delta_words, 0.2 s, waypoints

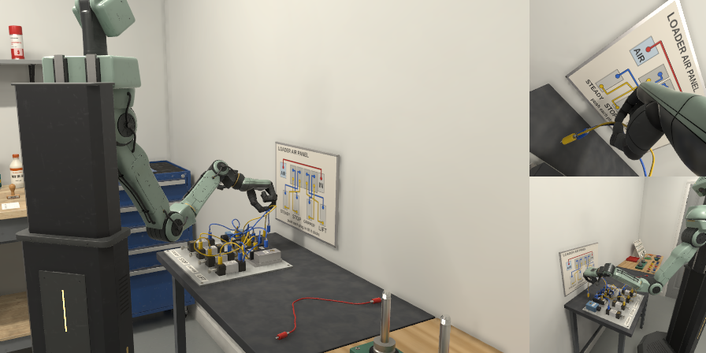R 21 508 1928, 47 87 -14, 80 -36 48, 0, tips 22 47 129, 25 62 131, 8 54 76, -13 52 68. Base. Camera 651, 0 19 98, 100 0 0

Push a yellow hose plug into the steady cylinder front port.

R right 9 down 1 away 6 tipaway 1 cw 1 tipright 1 open 1t502514492i503485490m500500501r500500500 B500500500
